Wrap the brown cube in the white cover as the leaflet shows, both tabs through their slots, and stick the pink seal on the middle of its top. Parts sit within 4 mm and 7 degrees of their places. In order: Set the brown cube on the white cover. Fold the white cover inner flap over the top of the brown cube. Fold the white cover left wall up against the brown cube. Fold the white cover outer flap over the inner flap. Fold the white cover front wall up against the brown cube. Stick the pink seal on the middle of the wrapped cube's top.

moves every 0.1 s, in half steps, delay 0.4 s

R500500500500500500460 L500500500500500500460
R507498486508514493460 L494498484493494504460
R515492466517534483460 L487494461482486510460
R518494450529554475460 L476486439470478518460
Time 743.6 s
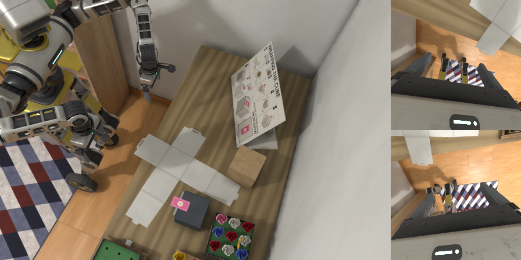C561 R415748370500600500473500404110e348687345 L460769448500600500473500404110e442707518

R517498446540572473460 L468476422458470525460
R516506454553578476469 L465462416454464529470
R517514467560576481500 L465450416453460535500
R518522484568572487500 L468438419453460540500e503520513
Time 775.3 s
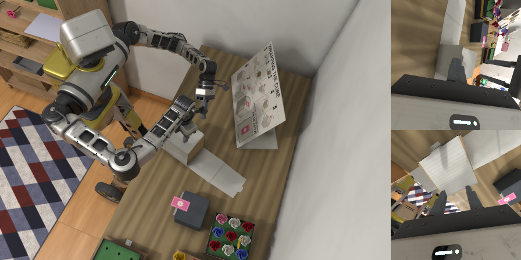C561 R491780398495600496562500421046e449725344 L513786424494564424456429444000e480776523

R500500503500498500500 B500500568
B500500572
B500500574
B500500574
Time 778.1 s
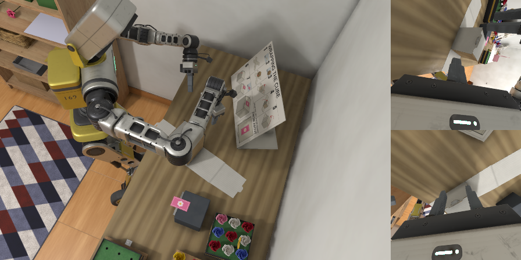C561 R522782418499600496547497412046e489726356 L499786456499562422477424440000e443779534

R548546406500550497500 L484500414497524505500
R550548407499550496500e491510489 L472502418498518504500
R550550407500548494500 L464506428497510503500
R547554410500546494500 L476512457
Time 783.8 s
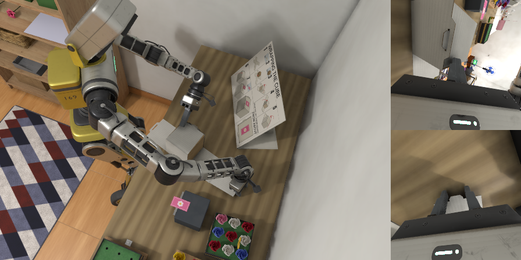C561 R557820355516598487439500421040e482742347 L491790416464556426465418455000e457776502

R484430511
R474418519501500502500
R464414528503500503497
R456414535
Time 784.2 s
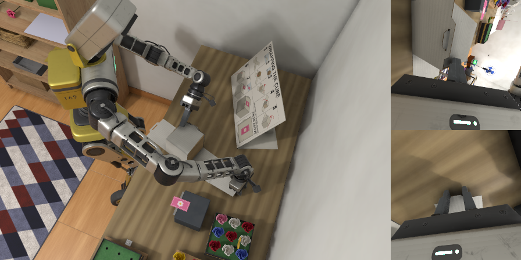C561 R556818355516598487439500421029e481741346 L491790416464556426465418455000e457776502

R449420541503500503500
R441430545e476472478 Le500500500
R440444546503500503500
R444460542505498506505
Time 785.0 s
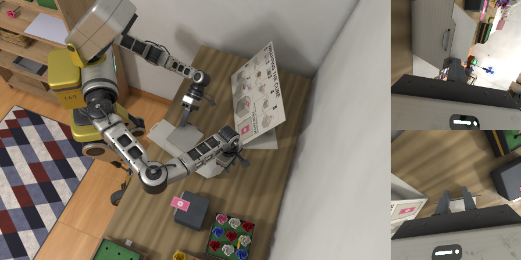C561 R538785369515598488438500421029e471728334 L491790415464556426465418455000e457776502

R484578511513500518500
R482564513509500511500
R471516522503500503500
R459468532496500495500
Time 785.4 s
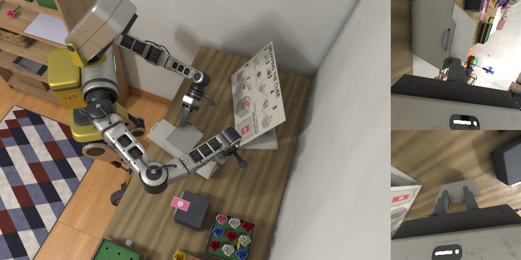C561 R532789374496600503439500421035e472730335 L491790415464556426465418455000e457776502

R449448541491500489500e476476478
R440450546490500488500e480474480
R435458550491500487500e484482487
R434468552490500488500
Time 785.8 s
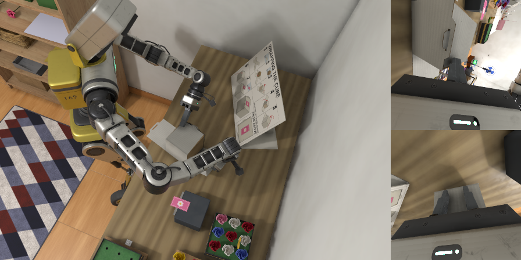C561 R527800377487599510439500421035e473734336 L491790415464556426465418455000e457776502

R443476544492500491500
R455484536496500495500
R465492527499500498500
R473496521499500498500
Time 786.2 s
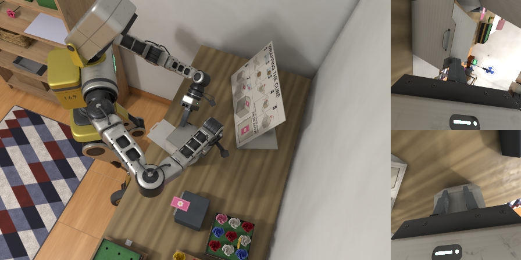C561 R514789387497600503439500421035e468730332 L491790415464556425465418455000e457776502

R484502511497500497500 L501502502
R492504507495500494500 L501498502
L500494500
R500502500 L500490503
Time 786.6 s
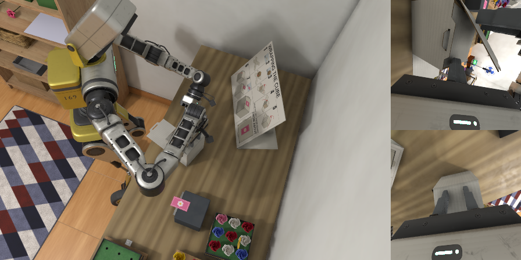C561 R503785396502600498439500421035e469729333 L491790415464556426465418455000e457776502

R500502500 L506490513
L513494528
R498504501 L519498547
L518502558503498503500
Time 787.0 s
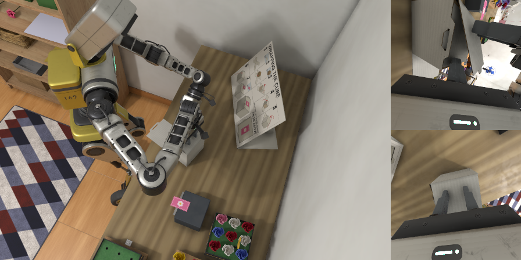C561 R501786397506600496439500421034e470729333 L491789416464556426465418455000e458775502

R498508501 L492510549515484514500
R497514503 L459516535525470526500
R497516503 L442520528530464532500
R497516503 L441522527531462534500
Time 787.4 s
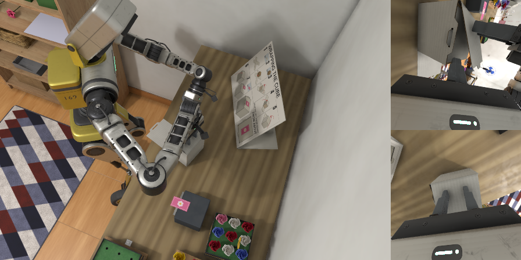C561 R501786397506600496439500421035e470729333 L493788422464557426464418455000e458774506

R498514501 L440528522531462534500
R500512500 L439534518531462534500
R500510500 L437542512531462534500
R500508500 L436548508531462534500
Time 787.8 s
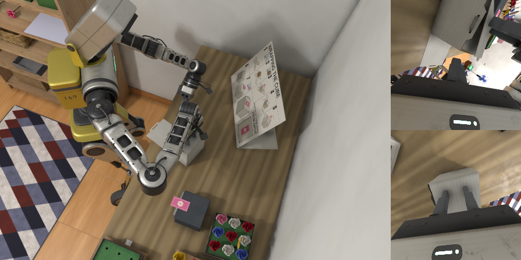C561 R500788398506600496439500421035e470729334 L487791431468563429488423437000e453778515

L436554502531464534500
L438556498533464532500
L442554497533462532500
L448548497530462532500
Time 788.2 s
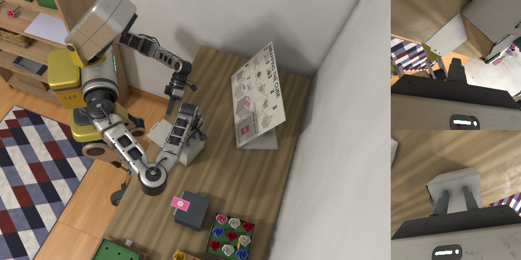C561 R500791398506600496439500421035e470730334 L473798435472572436526442423000e446783522

L454542495530462532500
L461534494529466531500
L476520494518478518500
L493508498508492506500
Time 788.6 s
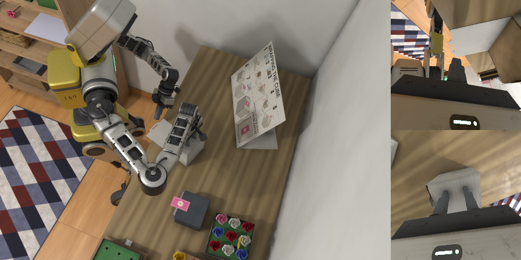C561 R500791398506600496439500421035e471730334 L459810435470579446560472425000e439788522

hold
hold
hold
L501516502491502489500
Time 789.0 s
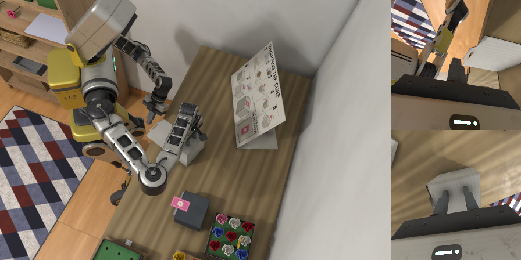C561 R500791398506600496439500421035e471730334 L451817434466582454579499439000e435792519

L503532500482502479500
L506534498481500474500
L512526492482500476500
L513514491488500486500
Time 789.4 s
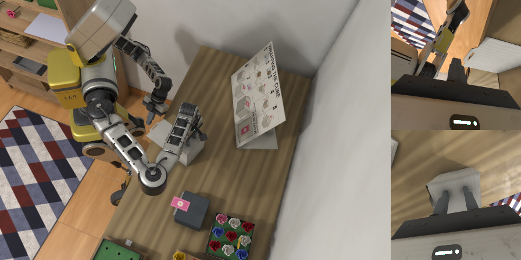C561 R500791398506600496439500421035e471730334 L451818434466582454579499439000e435792519

L512502492
L506490495
L502478499
L505456496
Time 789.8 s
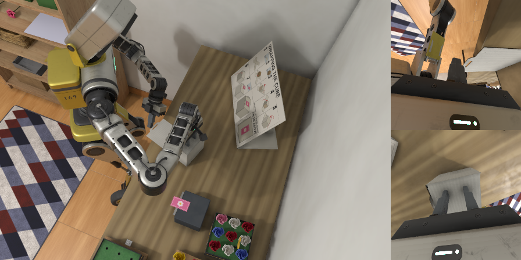C561 R500791398506600496439500421035e471730334 L452824433480580443576477440000e427794525

L512436492
L520428486499500498500
L527428479496500495500
L538432470490498485500
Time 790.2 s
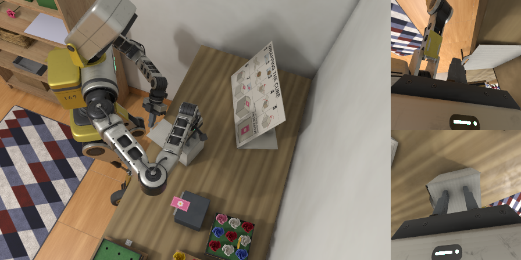C561 R500791398506600496439500421035e471730334 L453821432480580443577476440000e428794524

L547440465481498474500
L554458459477500473500
L559474455477500470500e510496487
L554488459477498470500
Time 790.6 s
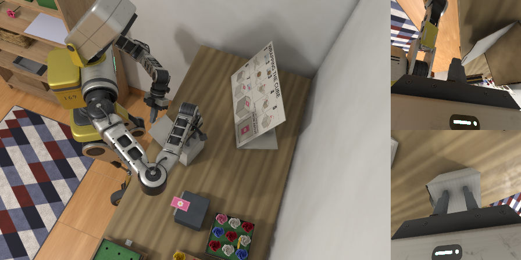C561 R500791398506600496439500421035e471730334 L458805429482579441575473440000e436791520

L542496466478500471500
L532502476481500474500
L526500481482500479500
L520500486490498488500
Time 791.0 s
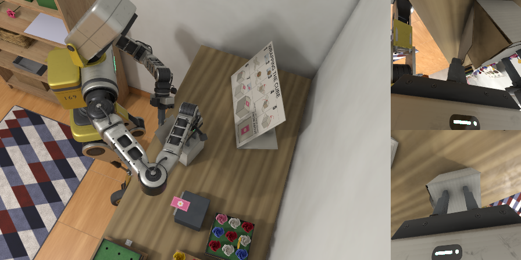C561 R500791398506600496439500421035e471730334 L469797420499570429567448447000e440790517

L516498489
L515498487
L518500487
L512502492
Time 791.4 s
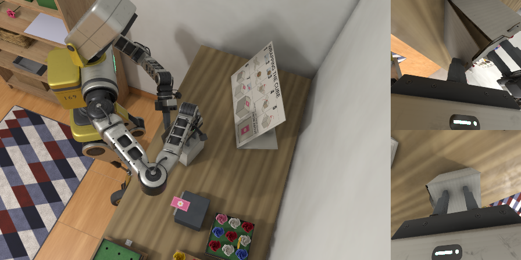C561 R500791398506600496439500421035e471730334 L476797415510559420556430456000e436792516

hold
hold
R499502498 L492500507
R499494498 L483498514
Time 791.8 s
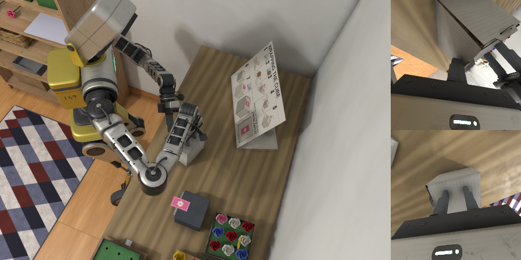C561 R500791398506600496439500421035e471730334 L479796412511558419556429456000e438791514

R500478500 L476486518
R500460500 L473470521
R500450500 L479444515
R500450500 L488428510500502500500
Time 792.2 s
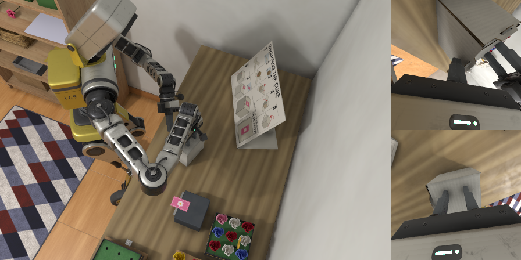C561 R500791398505600496439500421035e471730334 L478796413511558419556429457000e438791514

R500468500 L493450504
L497482500
hold
hold
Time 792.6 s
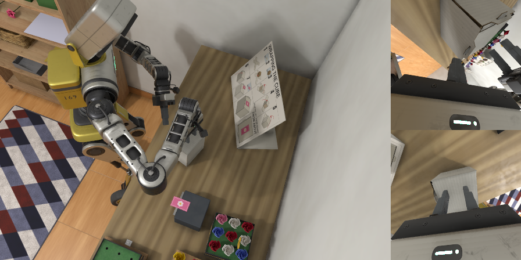C561 R500782398506600496439500421035e470728333 L473787417511558419556429457000e437791517

hold
L501502502
B500500498
R499500498 L501500502500498500500 B499500497
R499500496 L501500502 B499500496
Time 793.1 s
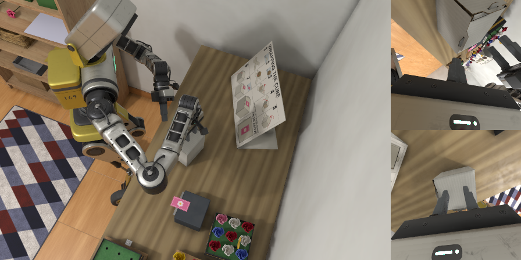C561 R500779398506600496439500421035e470727334 L473783417510558419556429456000e440789516

R499500496 L503500503 B499500495
R499500496500502500500 L505500506 B499500494
L505500506500498500500 B498500493
R497500497 L505500506500496500500 B498500492
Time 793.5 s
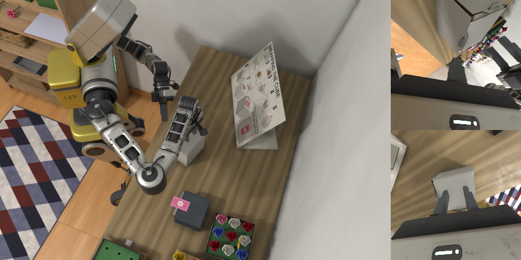C561 R500779397505600496438500421035e469727333 L473783417510558419556429456000e440789516

R497500497 L507500508 B498500491
L508500509500498500500 B498500490
R500500497500502500500 L509500511500496500500 B497500489
R497500497 L509500511500496500500 B497500488
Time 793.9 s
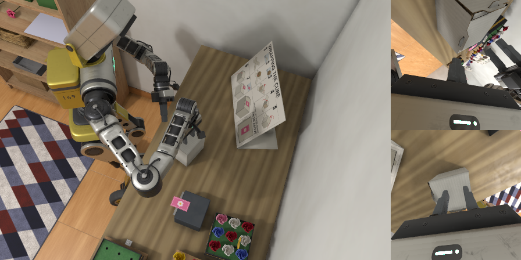C561 R498779394505600495436500423035e466727331 L473783416510558419555429456000e441789516

R497500497 L510500512500496500500 B497500487
R499500496 L512500514500494500500 B496500486
L510500515500494500500 B496500486
R497500497 L510500515500494500500 B496500485
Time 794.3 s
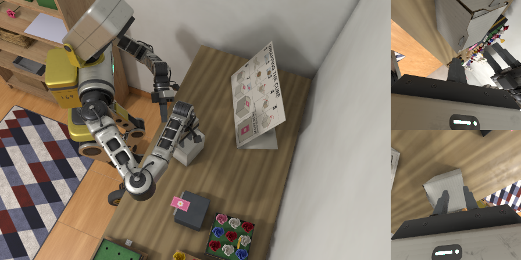C561 R495779390505600495433500426035e461727329 L472783416509558419555429456000e442789516

R499500498500502500500 L514502517500494500500 B496500484
R497500497 L516502518500494500500 B496500482
R497500497 L514500520500494500500 B496500482
L514500520500494500500 B496500481
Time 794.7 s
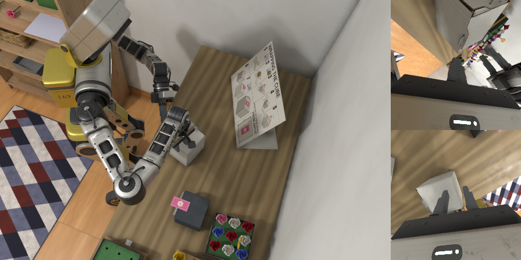C561 R490779385505600495430500429035e454727325 L472783415509558419555429455000e442789516

R499500498 L516500518500494500500 B495500481
L517500520500492500500 B495500480
R497500497500502500500 L517500523500492500500 B495500479
L517500523500492500500 B495500479
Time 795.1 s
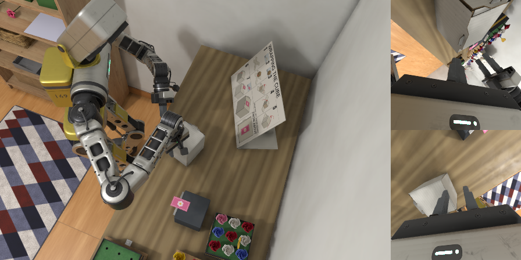C561 R485779379505600495425500434035e445727322 L472783415508558419554429455000e443789516

L518500524500492500500 B495500478
R499500498 L518500524500492500500 B495501478
L518500524500492500500 B494501477
R499500498 L519500526500490500500e498494523 B494500477
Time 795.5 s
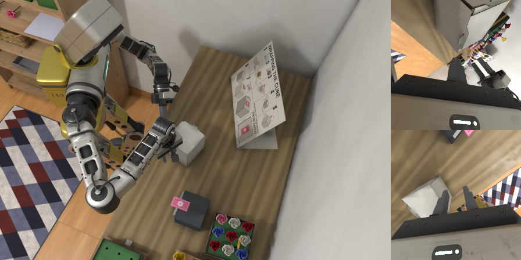C561 R478779373504600494421500439035e435727318 L472783414508558419554429455000e445789516

L520500523500490500500 B494500477
R499500498 L521500524500490500500 B494500476
R499500498 L521500527500490500500 B494500476
L521500527500490500500 B494500476
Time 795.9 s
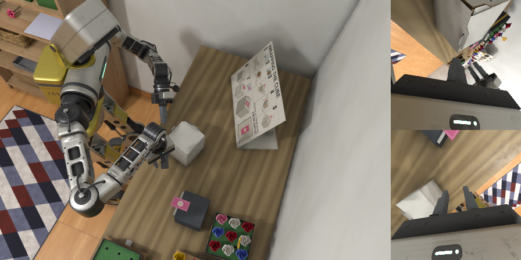C561 R471779367504600494417500445035e423727316 L472783414507558419554429454000e446788517

L519500526500492500500 B494500475
R500500500500502500500 L521502527500492500500 B494500475
L521500527500490500500 B494500475
L522500529500488500500 B494500476
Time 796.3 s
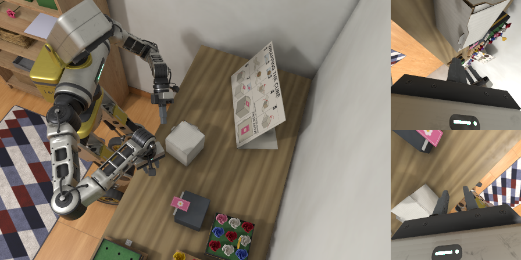C561 R462779361504600494413500451035e411727314 L472783414508558419554429455000e448787518

L522500529500490500500 B494500476
L521500527500490500500 B494500475
L521500527500490500500 B494500475
L521500527500490500500 B495500476
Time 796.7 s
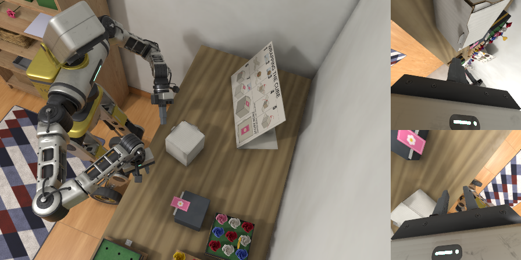C561 R453779356503600494409500459035e398728312 L472783414507558419554429455000e449787518

R501500502 L519502528500490500500 B495501476
L521500527500490500500 B494501476
L521500527500490500500 B494500476
L519500526500492500500 B494500477
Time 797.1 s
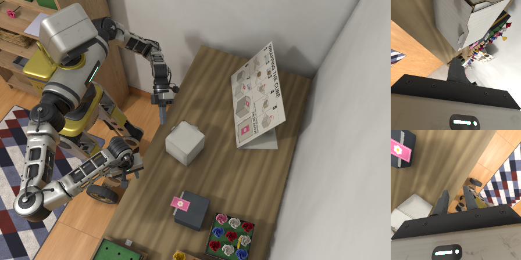C561 R443779352503600493406500466035e386728312 L472783413507558419554429455000e450786519

L519502526502492499500 B494500477
R501500502500498500500 L519500528500490500500 B495500478
L519498526500490500500 B495500478
R503500500 L518500524500490500500 B495500479
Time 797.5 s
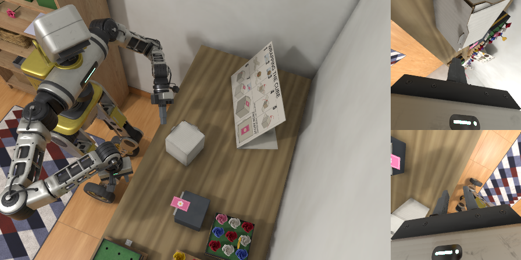C561 R434779348502600493404500473035e374727313 L472783414507558419554429455000e452785520

L518500524500490500500 B495500479
R501500502 L516502525500492500500 B495500480
L518500524500492500500 B495500480
R501500502 L517500523500492500500 B495500481
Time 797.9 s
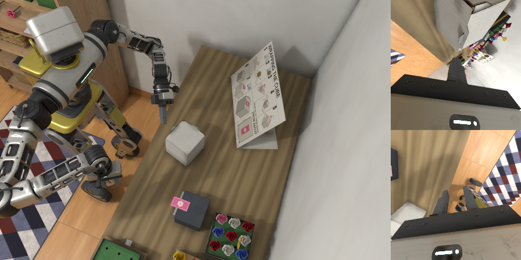C561 R426779346502600493402500478035e363728315 L472783414508558419554429455000e453783521

R503500500 L517500523500492500500 B496500482
R504500502 L517500523500492500500 B496500483
R504500502500498500500 L515500521500492500500 B496500484
L513500521500494500500e497484524 B496500484
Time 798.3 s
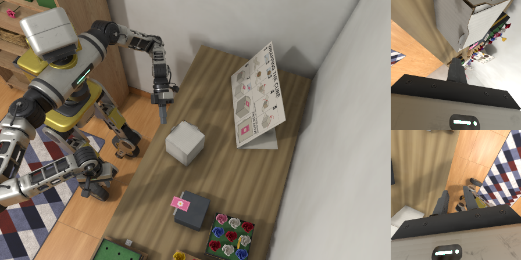C561 R418779344501600493401500485035e353727317 L472783414508558419555429455000e454781523

R501500502 L511500519500494500500 B496500485
R504500502 L513500518500494500500 B497500486
L513500518500494500500 B497500487
R503500500 L511502516500494500500 B497500488
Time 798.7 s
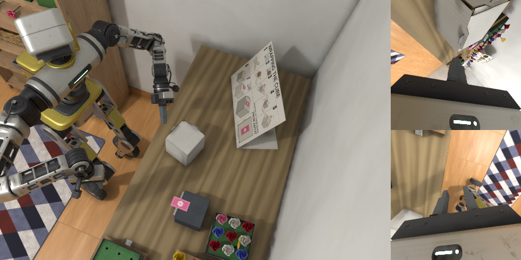C561 R411779343501600493401500489035e345727319 L472783415509558419555429455000e455779524

R503500500500498500500 L510500515500494500500 B497500489
R504500502 L509500513 B498500490
L509500513500496500500 B498500491
R503500500 L508500512500496500500 B498500492
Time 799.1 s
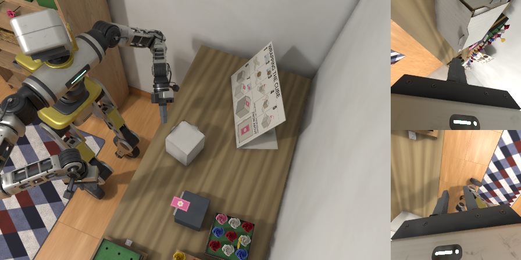C561 R406779342501600493400500493035e339727321 L472783415509558419555429456000e456776526

R503500500 L508500512502496499500 B498500493
R504500502500498500500 L506500510500496500500 B498500494
R504500502 L505500509500496500500 B499500495
L504500507 B499500496
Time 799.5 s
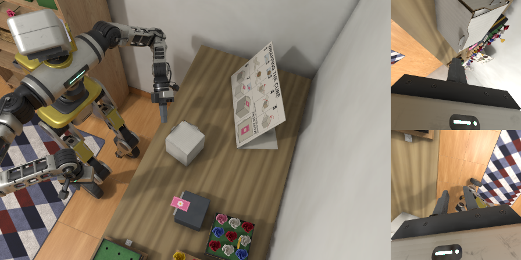C561 R403779342501600493400500495035e335727323 L472783416509558419555429456000e456774528

R503500500 L504500505 B499500497
R504500502 L502500506500498500500
R504500502500498500500
R504500502 L501502504
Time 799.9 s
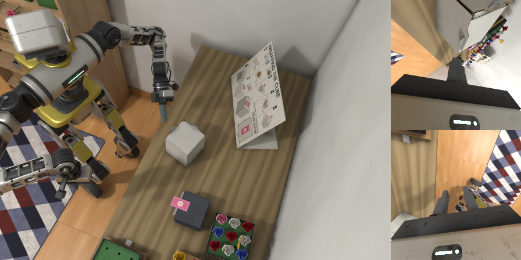C561 R401779342501600493400500496035e333727324 L472783417510558419555429456000e456773529

R503500500
hold
hold
R503500500 L500500500
